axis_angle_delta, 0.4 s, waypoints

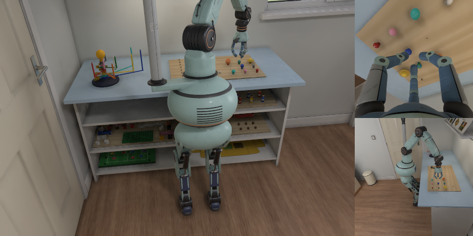R 373 -336 887, 0 1 -100, 92 40 0, 27, tips 0 -21 147, 18 11 147, -18 11 146. Base. Camera -1275 254 1536, 84 -9 -54, -14 -99 -5

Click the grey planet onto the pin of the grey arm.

position: -0.4 -9.8 -2.6; rotation: -0.05 -0.01 1.00 10.0; gripper: 2.6; index: 0.0 0.0 0.0; middle: 0.0 0.0 0.0
base: 0.0 0.0 0.0
